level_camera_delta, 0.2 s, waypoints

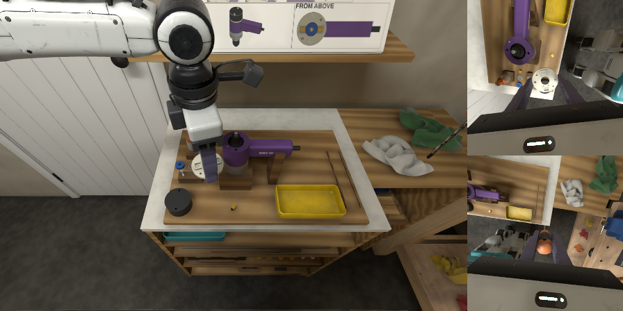R 374 171 258, 0 100 0, 100 0 0, 33. L -55 360 264, 0 100 1, 29 1 -96, 67. Base. Head 0 52. Camera 562, 0 79 62, 100 0 0

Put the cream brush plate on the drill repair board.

R500500500500500500468 L492547489499490500490 B500500500 E500499
